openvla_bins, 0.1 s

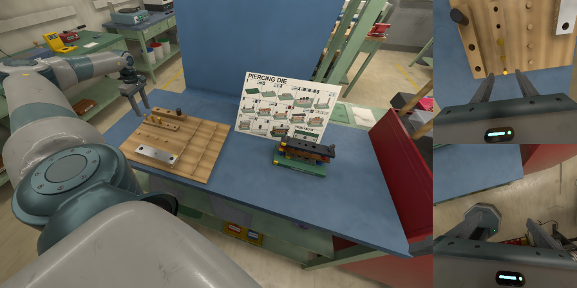R 469 254 314, 0 66 75, 74 50 -44, 128. L -390 -179 882, 0 66 75, -33 71 -63, 61. Base. Head 42 48. Camera 637, 0 -66 -75

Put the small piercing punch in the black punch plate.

128 128 128 128 128 128 255 128 128 128 128 128 128 121 128 128 128 128 128
